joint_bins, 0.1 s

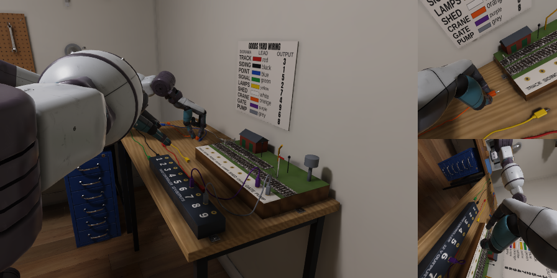R joints 107 62 -85 135 54 -43 -19, 621 -87 182, 67 1 -75, -1 100 0, 17, tips 21 32 154, 23 84 155, 9 55 92. L joints 81 43 -51 95 45 -69 42, 853 210 69, 1 -13 -99, -100 3 -1, 0, tips 21 -46 152, 24 -72 155, 9 -55 79. Torso joints 430. Base. Camera 417 -832 445, 41 85 -33, 90 -43 1

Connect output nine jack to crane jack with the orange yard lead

128 128 128 128 128 128 128 37 128 128 128 128 128 128 128 128 128 128 128 133 131 134 131 131 0 128 128 128 128 128 128 128 128 128 128 128 128 128
